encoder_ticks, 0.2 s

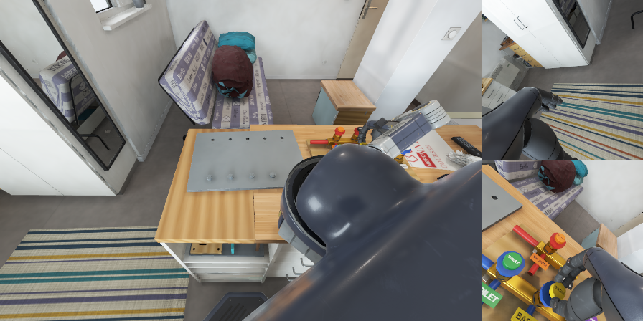R joints 86 61 24 48 11 -88 -60, 123 -799 1042, 0 0 -100, 76 -65 0, 21, tips 15 28 124, 23 64 125, 6 64 126, -10 43 56, -22 42 51. L joints 89 54 -77 120 50 -82 18, 422 329 1065, 0 0 -100, -100 0 0, 96, tips 15 12 123, 21 -106 124, 4 -106 125, -13 -107 122, -28 -104 102. Torso joints 690. Base. Head -45 48. Camera 88 -57 1549, 47 -47 -74, -71 -71 0
3032,2744,2318,2595,2178,1046,1367,21,15,28,124,23,64,125,6,64,126,-10,43,56,-22,42,51,3060,2661,1171,3409,2617,1120,2249,96,15,12,123,21,-106,124,4,-106,125,-13,-107,122,-28,-104,102,690,0,0,2048,1537,2594

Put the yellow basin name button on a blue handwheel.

3032,2736,2319,2594,2180,1054,1363,6,16,42,120,22,57,123,6,57,123,-11,43,56,-22,42,51,3060,2661,1171,3409,2617,1120,2249,96,15,12,123,21,-106,124,4,-106,125,-13,-107,122,-28,-104,102,690,0,0,2048,1538,2593
